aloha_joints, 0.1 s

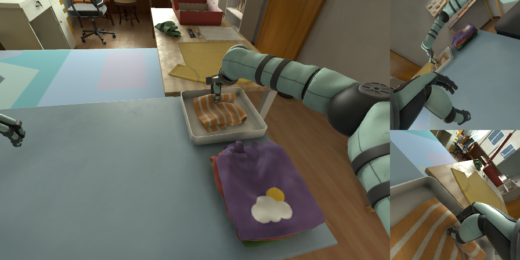R joints 104 50 -86 57 101 -64 52, 755 -223 808, -11 0 -99, 99 1 -11, 0, tips 13 34 103, 17 45 105, 3 44 104. L joints 75 92 -41 102 150 -86 -20, 520 289 922, 0 0 -100, -26 97 0, 50, tips 12 -8 104, 18 -71 105, 4 -70 106. Torso joints 107. Base. Head -12 28. Camera 253 -18 1202, 66 -18 -73, -20 -98 7
[1.303, 1.600, -0.716, 1.780, 2.617, -1.506, -0.349, 0.62, 0.012, -0.008, 0.104, 0.018, -0.071, 0.105, 0.004, -0.070, 0.106, 1.820, 0.880, -1.507, 1.001, 1.765, -1.123, 0.911, 0.00, 0.013, 0.034, 0.103, 0.017, 0.045, 0.105, 0.003, 0.044, 0.104, 0.107, 0.000, 0.000, 0.000, -0.210, 0.490]

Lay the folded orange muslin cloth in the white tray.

[1.304, 1.599, -0.717, 1.779, 2.617, -1.506, -0.348, 0.62, 0.013, -0.008, 0.105, 0.018, -0.071, 0.105, 0.004, -0.070, 0.106, 1.821, 0.890, -1.512, 1.024, 1.745, -1.112, 0.928, 0.00, 0.016, 0.054, 0.093, 0.016, 0.031, 0.098, 0.004, 0.039, 0.101, 0.106, 0.000, 0.000, 0.000, -0.210, 0.490]
